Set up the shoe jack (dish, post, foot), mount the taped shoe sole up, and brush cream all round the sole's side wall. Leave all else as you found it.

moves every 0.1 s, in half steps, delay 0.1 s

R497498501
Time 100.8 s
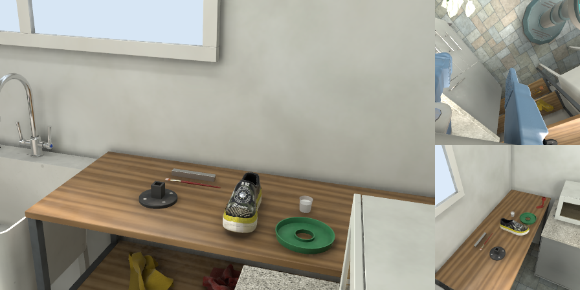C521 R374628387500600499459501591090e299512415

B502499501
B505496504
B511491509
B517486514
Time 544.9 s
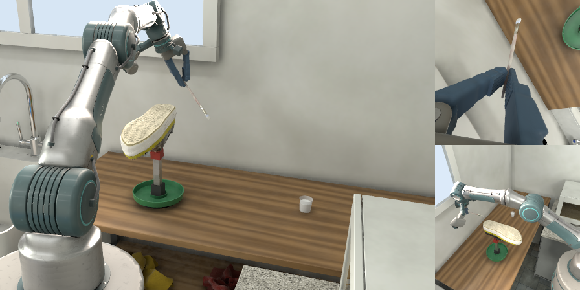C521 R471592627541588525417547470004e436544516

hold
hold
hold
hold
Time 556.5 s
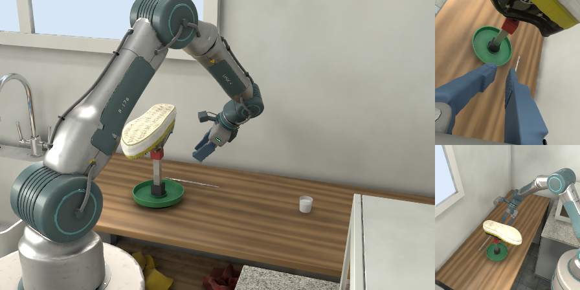C521 R486631570449576540521466591022e470526484

hold
hold
hold
hold
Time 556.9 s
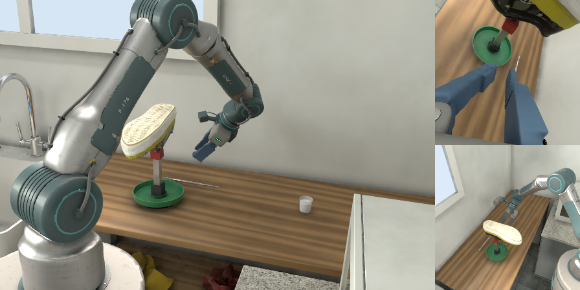C521 R486631570449576540521466591022e470526484

R498498499
hold
hold
hold
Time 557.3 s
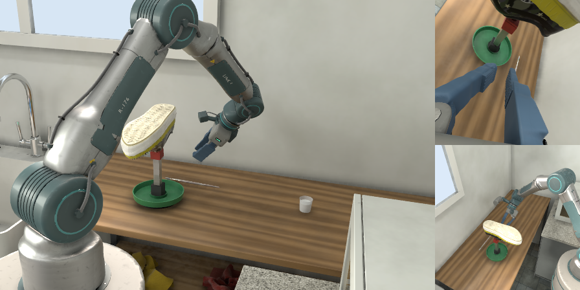C521 R486631570449576540521466591022e471526484

hold
hold
hold
hold
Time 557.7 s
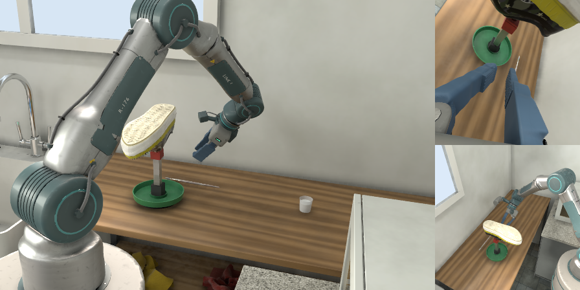C521 R486631570449576540521466591022e471526484

hold
hold
hold
hold
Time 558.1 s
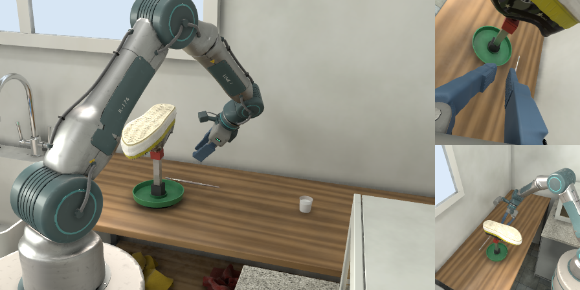C521 R486631570449576540521466591022e471526484

hold
hold
hold
hold
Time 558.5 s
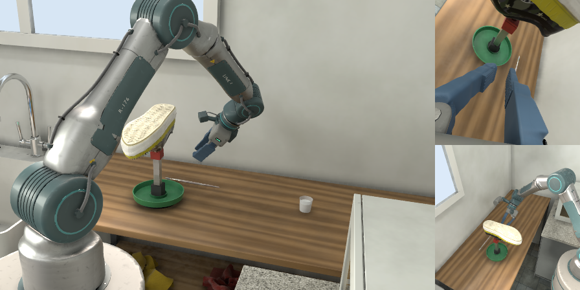C521 R486631570449576540521466591022e471526484

hold
hold
hold
hold
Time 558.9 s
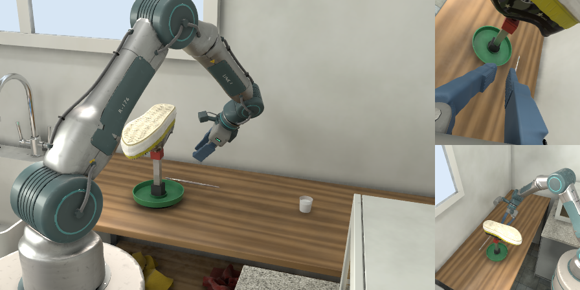C521 R486631570449576540521466591022e471526484

hold
hold
hold
hold
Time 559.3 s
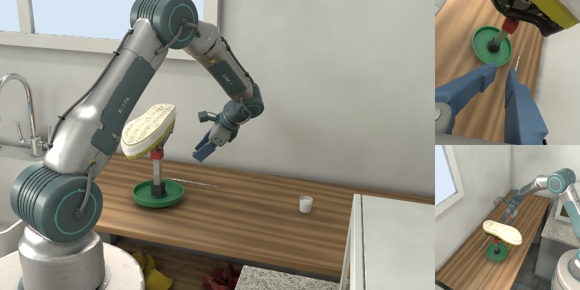C521 R486631570449576540521466591022e471526484

hold
hold
hold
hold
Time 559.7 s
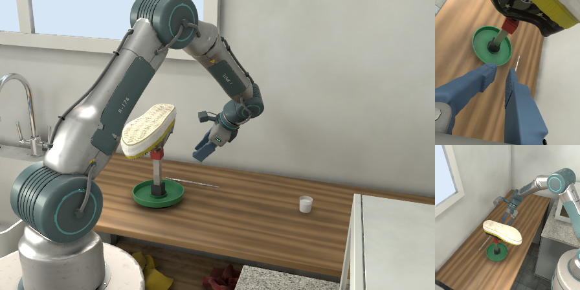C521 R486631570449576540521466591022e471526484

hold
hold
hold
hold
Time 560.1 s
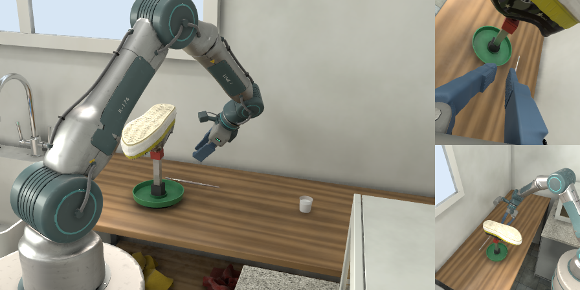C521 R486631570449576540521466591022e471526484

hold
hold
hold
hold
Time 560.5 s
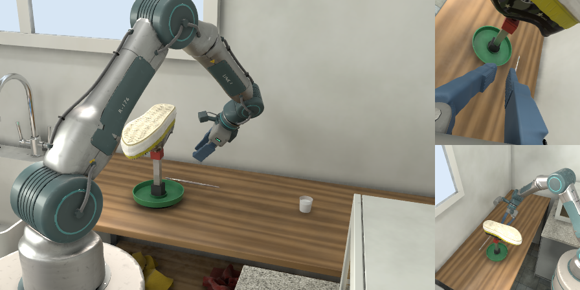C521 R486631570449576540521466591022e471526484

hold
hold
hold
hold
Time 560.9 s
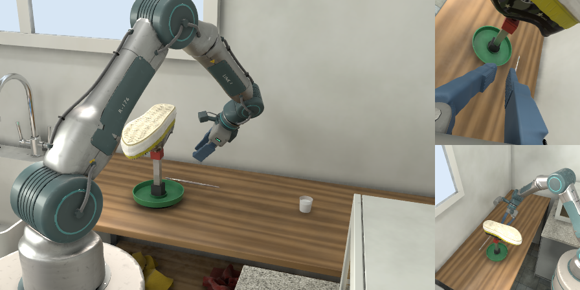C521 R486631570449576540521466591022e471526484

hold
hold
hold
hold
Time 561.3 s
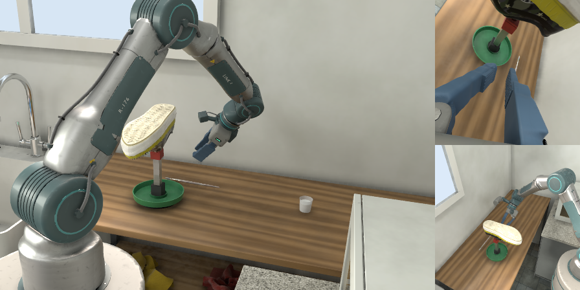C521 R486631570449576540521466591022e471526484

hold
hold
hold
hold
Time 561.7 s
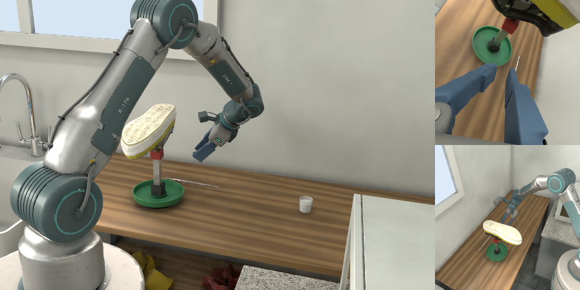C521 R486631570449576540521466591022e471526484

hold
hold
hold
hold
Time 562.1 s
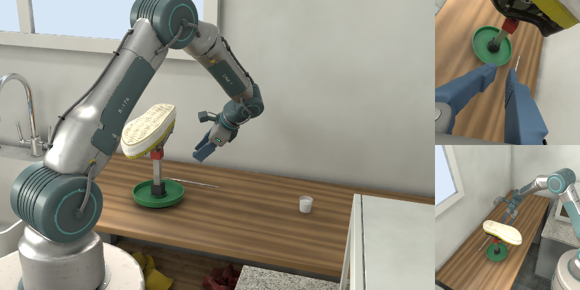C521 R486631570449576540521466591022e471526484

hold
hold
hold
hold
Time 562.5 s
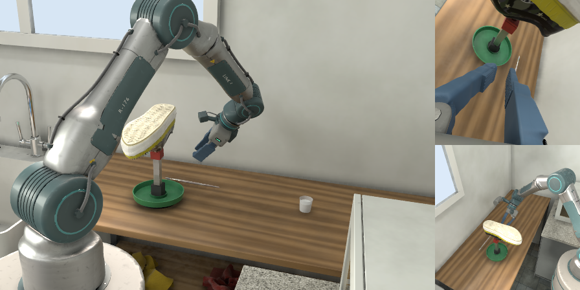C521 R486631570449576540521466591022e471526484

hold
hold
hold
hold
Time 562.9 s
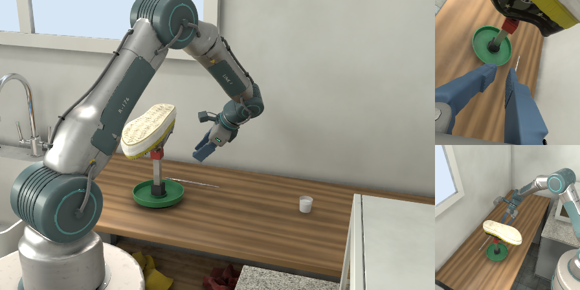C521 R486631570449576540521466591022e471526484

hold
hold
hold
hold
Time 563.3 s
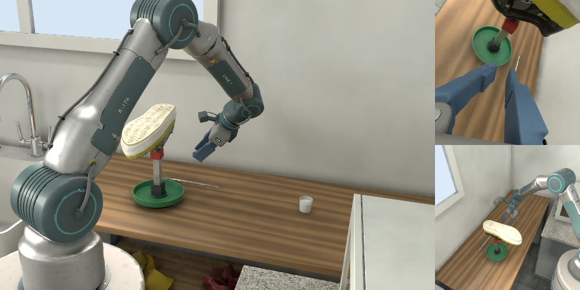C521 R486631570449576540521466591022e471526484

hold
hold
hold
hold
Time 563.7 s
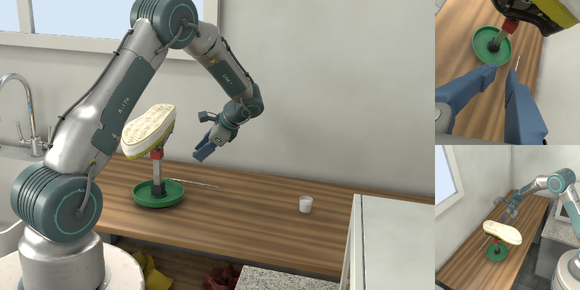C521 R486631570449576540521466591022e471526484

hold
hold
hold
hold
